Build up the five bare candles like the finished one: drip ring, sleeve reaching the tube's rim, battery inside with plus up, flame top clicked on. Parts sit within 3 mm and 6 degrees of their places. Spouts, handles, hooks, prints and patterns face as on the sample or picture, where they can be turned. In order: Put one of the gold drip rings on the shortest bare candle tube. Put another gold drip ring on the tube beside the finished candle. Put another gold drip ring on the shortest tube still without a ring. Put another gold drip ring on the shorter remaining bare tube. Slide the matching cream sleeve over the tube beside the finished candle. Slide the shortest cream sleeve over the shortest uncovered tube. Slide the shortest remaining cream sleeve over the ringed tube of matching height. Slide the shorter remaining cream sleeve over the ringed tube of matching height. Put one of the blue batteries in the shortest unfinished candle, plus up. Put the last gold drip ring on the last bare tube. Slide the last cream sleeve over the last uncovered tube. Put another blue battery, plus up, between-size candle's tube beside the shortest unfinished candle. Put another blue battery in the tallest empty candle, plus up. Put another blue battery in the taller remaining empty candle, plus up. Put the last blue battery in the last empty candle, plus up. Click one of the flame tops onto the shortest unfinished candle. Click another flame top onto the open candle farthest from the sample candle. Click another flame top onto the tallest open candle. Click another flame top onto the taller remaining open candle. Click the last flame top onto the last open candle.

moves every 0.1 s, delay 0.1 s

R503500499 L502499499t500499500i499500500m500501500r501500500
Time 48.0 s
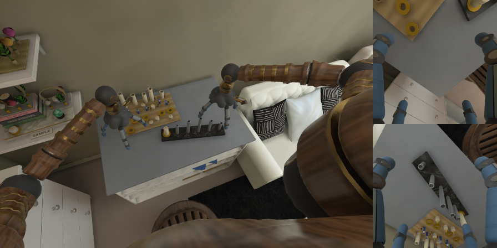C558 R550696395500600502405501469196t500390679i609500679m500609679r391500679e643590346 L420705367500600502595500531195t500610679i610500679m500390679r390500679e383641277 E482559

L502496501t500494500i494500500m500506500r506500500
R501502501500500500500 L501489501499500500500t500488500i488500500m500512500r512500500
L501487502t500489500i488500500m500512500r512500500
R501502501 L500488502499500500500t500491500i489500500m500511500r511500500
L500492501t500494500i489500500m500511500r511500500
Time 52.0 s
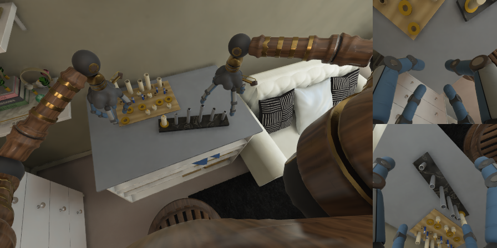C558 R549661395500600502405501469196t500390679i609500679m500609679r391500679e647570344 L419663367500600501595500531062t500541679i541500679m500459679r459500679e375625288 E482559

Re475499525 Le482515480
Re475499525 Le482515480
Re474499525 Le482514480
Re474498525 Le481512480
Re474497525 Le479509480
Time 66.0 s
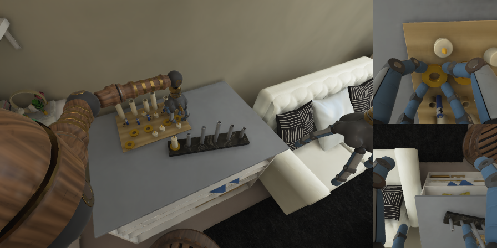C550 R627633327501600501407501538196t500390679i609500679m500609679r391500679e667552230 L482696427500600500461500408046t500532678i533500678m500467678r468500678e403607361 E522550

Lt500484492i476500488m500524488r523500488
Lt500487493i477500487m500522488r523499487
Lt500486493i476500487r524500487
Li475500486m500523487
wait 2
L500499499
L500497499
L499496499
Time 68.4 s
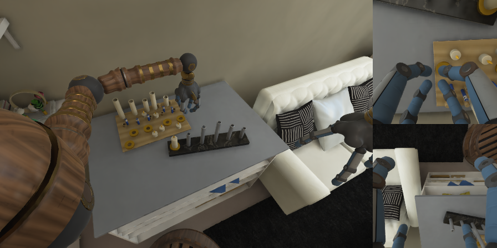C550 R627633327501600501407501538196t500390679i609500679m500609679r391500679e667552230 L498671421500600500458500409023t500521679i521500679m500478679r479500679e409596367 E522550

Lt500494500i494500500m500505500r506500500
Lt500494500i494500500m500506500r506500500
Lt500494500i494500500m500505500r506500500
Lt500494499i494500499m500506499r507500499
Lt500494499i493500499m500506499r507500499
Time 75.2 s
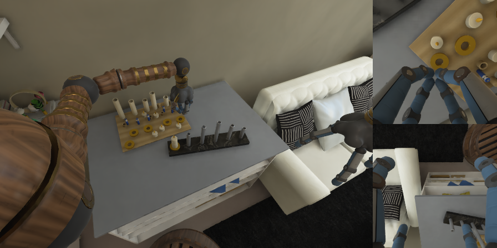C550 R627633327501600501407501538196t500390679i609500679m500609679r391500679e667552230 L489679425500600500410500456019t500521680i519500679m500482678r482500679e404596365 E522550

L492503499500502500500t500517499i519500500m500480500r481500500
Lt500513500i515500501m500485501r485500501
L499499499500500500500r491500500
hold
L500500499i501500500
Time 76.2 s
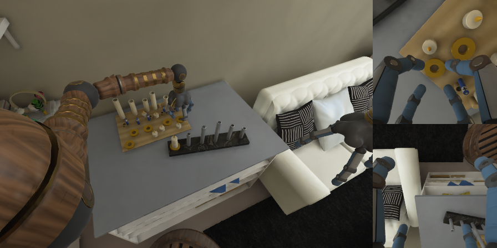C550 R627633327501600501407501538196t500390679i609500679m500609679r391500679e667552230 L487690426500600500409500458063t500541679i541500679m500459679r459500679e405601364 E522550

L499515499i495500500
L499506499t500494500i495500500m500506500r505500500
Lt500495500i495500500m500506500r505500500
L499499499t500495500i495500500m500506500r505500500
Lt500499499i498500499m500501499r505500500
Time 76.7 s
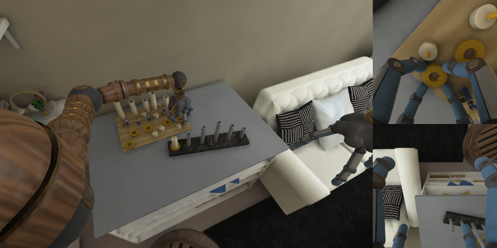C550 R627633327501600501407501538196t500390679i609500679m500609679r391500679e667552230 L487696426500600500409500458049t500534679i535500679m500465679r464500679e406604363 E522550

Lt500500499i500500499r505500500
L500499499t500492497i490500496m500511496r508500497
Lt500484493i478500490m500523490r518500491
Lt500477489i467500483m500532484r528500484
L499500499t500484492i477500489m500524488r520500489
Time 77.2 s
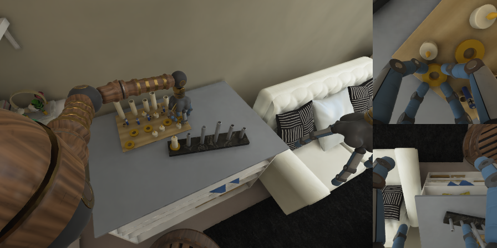C550 R627633327501600501407501538196t500390679i609500679m500609679r391500679e667552230 L487695426500600500409500458034t500527676i529500677m500472677r472500677e406603363 E522550

L499501499t500488494r519500490
Lt500487494i478499489m500522489r520500489
Lt500486493i477499488m500523488r521499488
Li476499487m500524487r522499488
Lt500485492i475499486m500525486r523499487
hold
L499500499t500487494i478499489m500521489r520499490
L499499499t500489494i481499490m500519490r517499491
L499498499t500490495i482499491m500517491r516499492
L499497499t500491496i484499492m500516492r514500493
L500496499t500492496m500515493
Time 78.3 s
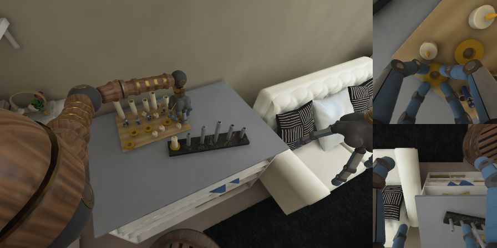C550 R627633327501600501407501538196t500390679i609500679m500609679r391500679e667552230 L487695425500600500409500458034t500526677i529500677m500473677r472500677e405603363 E522550

L500495499i485500493m500514493r513500493
L500495499t500492496i486500493r513499494
L499495499r512499494
hold
Lt500493496i486500494m500513494
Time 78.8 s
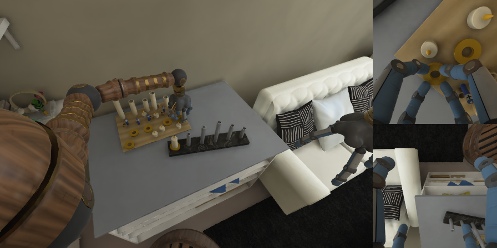C550 R627633327501600501407501538196t500390679i609500679m500609679r391500679e667552230 L487693425500600500409500458034t500527677i529500677m500473677r472501677e405602364 E522550

hold
hold
L500488499i487499494
L502476498
L508464496e503483507
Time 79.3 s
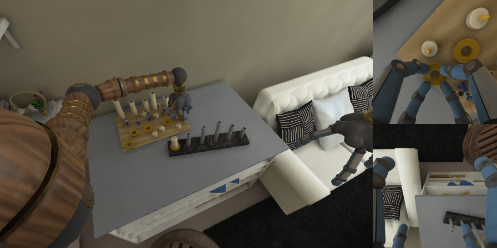C550 R627633327501600501407501538196t500390679i609500679m500609679r391500679e667552230 L488688425500600500409500458034t500527677i529501678m500473677r472501677e404600364 E522550

L515456493500499500500e507478510
L525457489500497500500e514481511
L535463485500496500500e522485512
L541471482499494500500e528489512
L544477481499492500500e533493512
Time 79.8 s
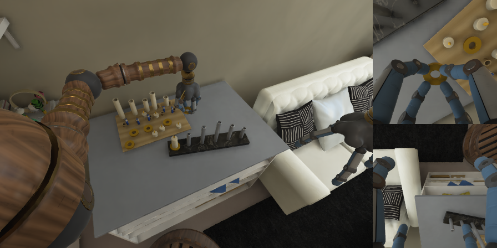C550 R627633327501600501407501538196t500390679i609500679m500609679r391500679e667552230 L501668420500600501412500453034t500527677i529501678m500473677r472501677e408591368 E522550

L546481480500491500500e536495511
L546483480500490500500e538496510
L546483480500490500500e540495509
L546484480500490499500e539496507
L547484480500489499500e542495506
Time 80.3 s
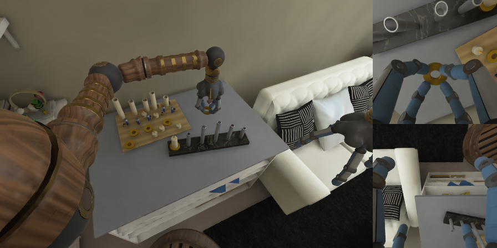C550 R626633327501600501407501538196t500390679i609500679m500609679r391500679e667552230 L527658409499600500422500438034t500527677i529501678m500473677r472501677e427587374 E522550

L546484479500489499500e544495505
L546484479500490499500e544494503
L546484480500490500500e545495500
L546488480500491500500e547496498
L546496480500493499500e546498496
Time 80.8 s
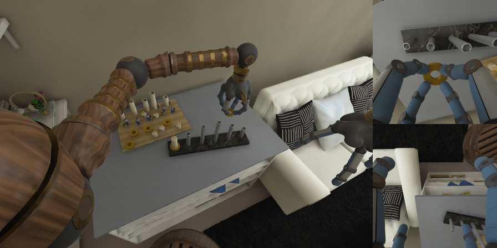C550 R626633327501600501407501538196t500390679i609500679m500609679r391500679e667552230 L557650397499600500438499422034t500527677i529501678m500473677r472501677e455583375 E522550

L542511482500495499500e541507493
L535526484501497499500e535515491
L522534489501498499500e524517492
L509534495e514517494
L502527498
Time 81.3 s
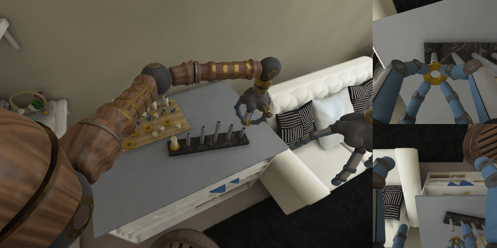C550 R626633327501600501407501538196t500390679i609500679m500609679r391500679e666551231 L573661390499600500443499418034t500527677i529501678m500473677r472501677e469587372 E522550

L499517499
L498508499
hold
hold
hold
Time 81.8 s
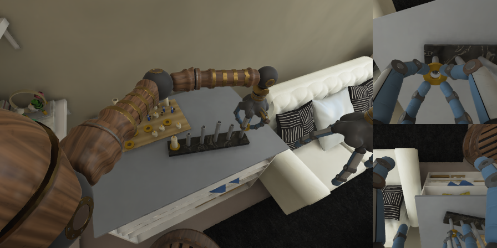C550 R626633327501600501407501538196t500390679i609500679m500609679r391500679e666551230 L574668390500600500443500418034t500527677i529501678m500473677r472501677e470592371 E522550

hold
hold
hold
L498498500
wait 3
L498504500
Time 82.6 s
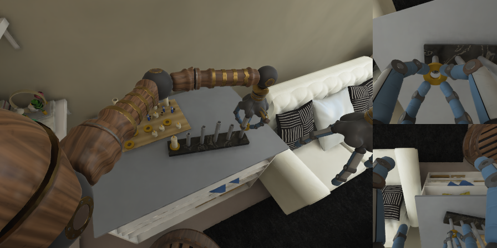C550 R626633327501600501407501538196t500390679i609500679m500609679r391500679e666551230 L573668390500600500443500418034t500527677i529501678m500473677r472501677e470592371 E522550

L498509500
L498510500
L499509500
L499511499
L499515499
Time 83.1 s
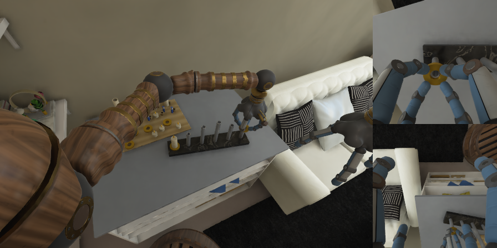C550 R626633327501600501407501538196t500390679i609500679m500609679r391500679e667551230 L573674390500600500443500418034t500527677i529501678m500473677r472501677e470595370 E522550

L498523499e506509496
L498531499e507512495
L499530499
L499524499t500493497m500512494r511499495
L499515500t500498498i493499496m500506496r506499497
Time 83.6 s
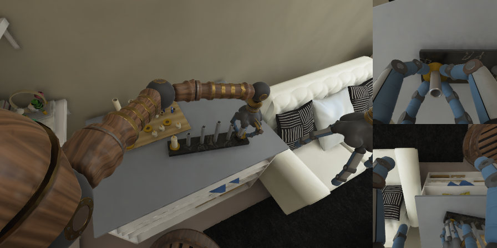C550 R626633327501600501407501538196t500390679i609500679m500609679r391500679e666552230 L573687390500600500443500418034t500527677i529501678m500473677r472501677e472601368 E522550

L498509499t500506501i503499500m500495500r496499500
L498503499t500512502i510499501m500488501r490499501
Lt500513503i512499502m500486502r488499502
Lm500490502r491500502
Lt500503500i504500501m500496501
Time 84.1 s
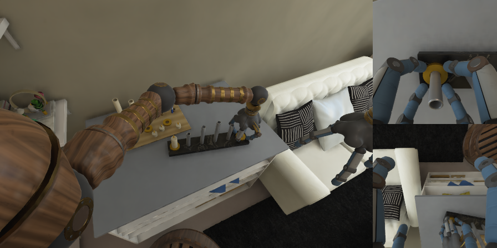C550 R626633327501600501407501538196t500390679i609500679m500609679r391500679e667552231 L573691390500600500443500418059t500539679i539500679m500461679r461500679e472604367 E522550

L499498499t500502500i502500500m500498500r497500500
L499489499r498500500
L499477500t500501500
L499463500e501481506
L498452499e500475508
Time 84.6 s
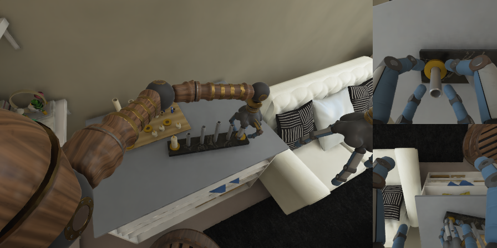C550 R626633327501600501407501538196t500390679i609500679m500609679r391500679e666552230 L573684390500600500443500418062t500541679i541500679m500459679r459500679e471602368 E522550

L497447499e498476507
L494447500e499474507
L490447502
L484449504
L474456506499498501500
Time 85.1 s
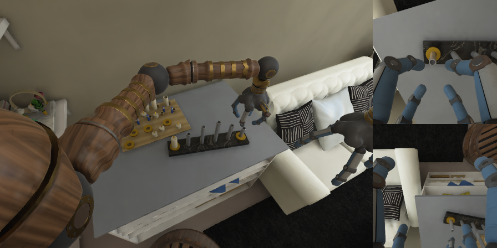C550 R626633327501600501407501538196t500390679i609500679m500609679r391500679e666552231 L570656391501600501443501418062t500541679i541500679m500459679r459500679e467587373 E522550

L464466509499495501500e474484507
L455482512499492500500e464492506
L449498514500491500500e458503503
L448509514500490500500e458510500
L450514513499488500500e458513497
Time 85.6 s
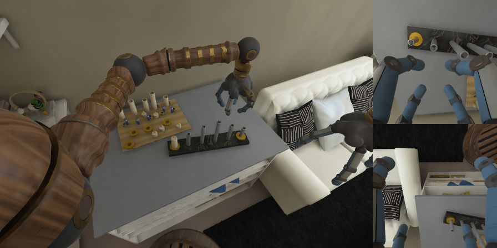C550 R626633327501600501407501538196t500390679i609500679m500609679r391500679e667551230 L545645398500600501455501411062t500541679i541500679m500459679r459500679e443583376 E522550

L450516512499488501500e460514495
L450516512500488501500e462512494
L450515512500487500500e461511492
L450514513500487500500e462512490
L449515513500487501500e465511489
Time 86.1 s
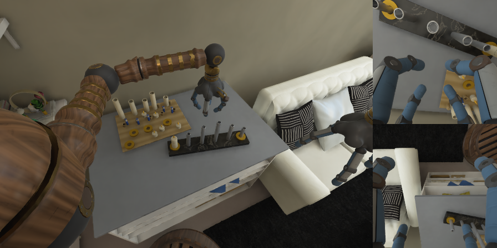C550 R626633327501600501407501538196t500390679i609500679m500609679r391500679e667552230 L521654405501600500476500403062t500541679i541500679m500459679r459500679e423589373 E522550

L450516513499487501500e466510488
L451515513500488500500e467509487
L450515513500489500500e467509485
L450515512500489500500e470508485
L451516512500490501500
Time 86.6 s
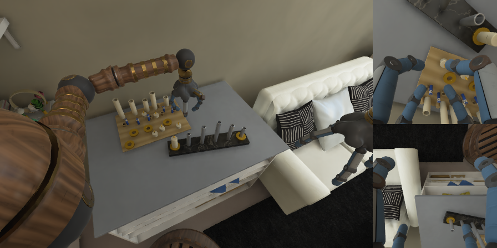C550 R627633327501600501407501538196t500390679i609500679m500609679r391500679e667552230 L491664413501600500502500400062t500541679i541500679m500459679r459500679e398595363 E522550

L452519512500492501500
L455522512500493500500
L464525509e485509488
L474526506
L485521503501500501500
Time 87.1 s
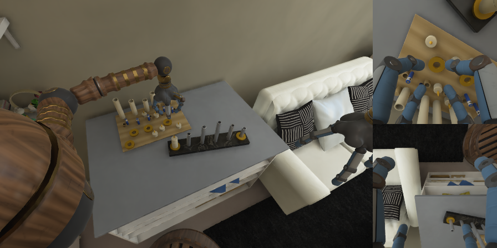C550 R627633327501600501407501538196t500390679i609500679m500609679r391500679e667552230 L470675419501600499512499401062t500541679i541500679m500459679r459500679e388600355 E522550

L494515500
L498506500
L500501499
L500499499
hold
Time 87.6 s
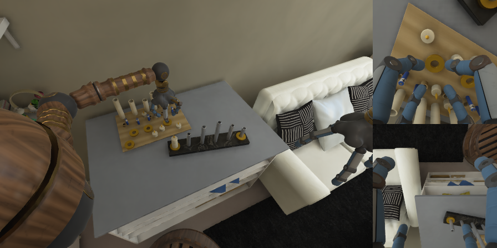C550 R627633327501600501407501538196t500390679i609500679m500609679r391500679e667552230 L467681420500600500512500401062t500541679i541500679m500459679r459500679e387603353 E522550

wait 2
L501499499
L501499498
hold
L500499499
hold
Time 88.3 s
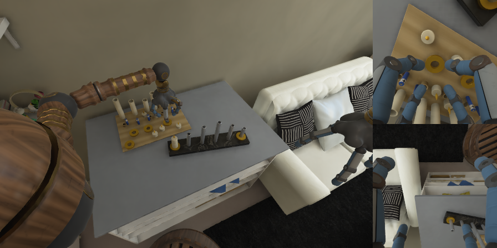C550 R627633327501600501407501538196t500390679i609500679m500609679r391500679e667552230 L468681420500600500512500401062t500541679i541500679m500459679r459500679e387603353 E522550

hold
L499510499
L499521499
L500527499e507512499
L500527499t500497500i497500500m500502500r503500500e507511499
L499521499t500495500i495500500m500505500r505500500e506510499
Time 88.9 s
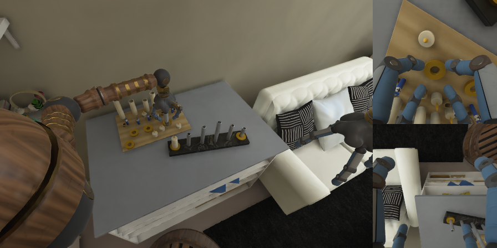C550 R627633327501600501407501538196t500390679i609500679m500609679r391500679e667552230 L468692420500600500512500401062t500541679i540500679m500459679r459500679e389608352 E522550

L499513499t500495500e505507500
L500505499t500495500i495500500m500505500r505500500
L500500499t500495500i495500500m500505500r505500500
Lt500495500i495500500m500505500r505500500
Lt500499500i498500500m500501500r505500500
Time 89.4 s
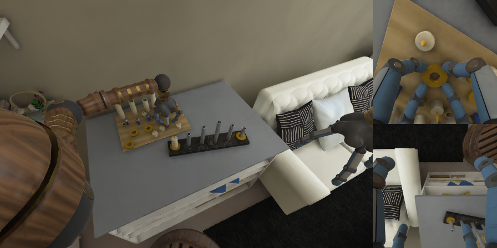C550 R627633327501600501407501538196t500390679i609500679m500609679r391500679e667552230 L468696420500600500512500401049t500534679i534500679m500465679r465500679e389610352 E522550

Lt500495498i493500497m500506497r506500497
Lt500487494i482500491m500518491r518500491
L500499499t500480490i471500485m500528486r527500485
L500498499t500480490i471500485m500528486r527500486
Lt500489494i479500489m500520490r521500489
Li478500488m500520489
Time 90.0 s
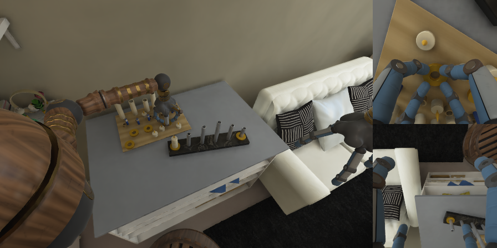C550 R627633327501600501407501538196t500390679i609500679m500609679r391500679e667552231 L468695420500600500512500401035t500526676i528501677m500472676r471500677e389610352 E522550

Lt500487493i477499488m500521489r523500488
Li476499487m500522488r524500487
Lt500486492i475499486m500523487r525500486
hold
L499500499t500487493i477499487m500521488r523500488
Lt500489495i480499490m500518491r520500490
L499498499t500491495i482499491m500516492r518500491
Lt500492496i484499492m500514493r516500492
L500497499t500493496i485499493m500513494r515500493
L500496499i486499493m500512494r514500493
L500495499t500494497i487499494r513500494
L500495499m500511495
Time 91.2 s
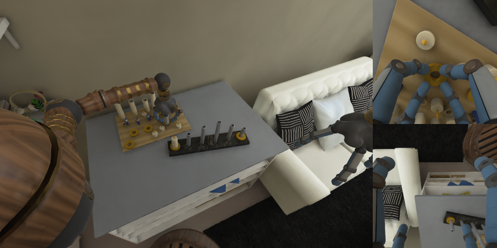C550 R627633327501600501407501538196t500390679i609500679m500609679r391500679e667552230 L468694420500600500512500401035t500526676i528501677m500472676r471500677e389609352 E522550

L499495499t500495497r512500494
hold
Li488499494m500510495
L500499499
hold
L500498499r512500495
L500490499
